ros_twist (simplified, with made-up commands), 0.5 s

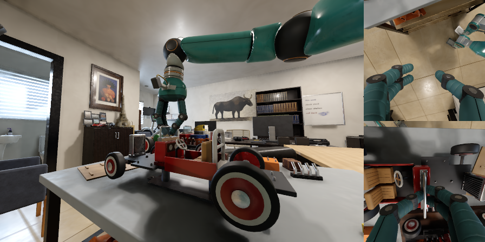R 536 -35 152, 3 6 -100, 59 81 7, 0, tips 0 -9 145, 12 8 146, -12 7 147. L 392 343 216, 0 0 -100, -87 -50 0, 39, tips 0 29 145, 12 -28 147, -12 -28 146. Base. Camera 178 -14 154, 99 -16 7, -16 -99 0

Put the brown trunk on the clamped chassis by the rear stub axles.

right_twist: {linear: {x: 0.000, y: 0.000, z: 0.000}, angular: {x: 0.00, y: 0.00, z: 0.00}}
right_gripper: {position: 0.015}
right_thumb: {thumb_x: 0.000, thumb_y: -0.017, thumb_z: 0.000}
right_index: {index_x: 0.000, index_y: 0.014, index_z: 0.000}
right_middle: {middle_x: 0.000, middle_y: 0.016, middle_z: 0.000}
left_twist: {linear: {x: 0.000, y: 0.000, z: 0.000}, angular: {x: 0.00, y: 0.00, z: 0.00}}
left_gripper: {position: 0.040}
left_thumb: {thumb_x: 0.000, thumb_y: 0.000, thumb_z: 0.000}
left_index: {index_x: 0.000, index_y: 0.000, index_z: 0.000}
left_middle: {middle_x: 0.000, middle_y: 0.000, middle_z: 0.000}
cmd_vel: {linear: {x: 0.000, y: 0.000}, angular: {z: 0.000}}
